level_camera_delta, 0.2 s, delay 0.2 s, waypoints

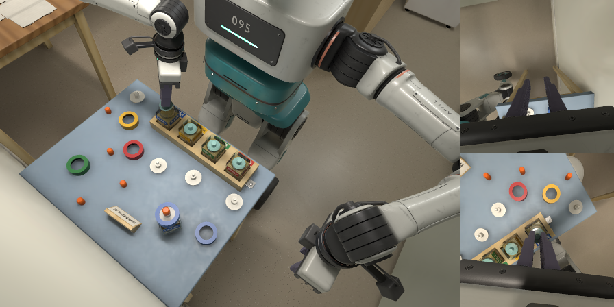R -124 662 510, -14 99 -3, -19 0 98, 13. L 204 620 82, 0 100 0, -60 0 -80, 32. Base. Camera 800, 8 88 46, 100 -9 0

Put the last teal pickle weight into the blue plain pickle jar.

R501508499500500500496 L500500500499500499500 B500500500
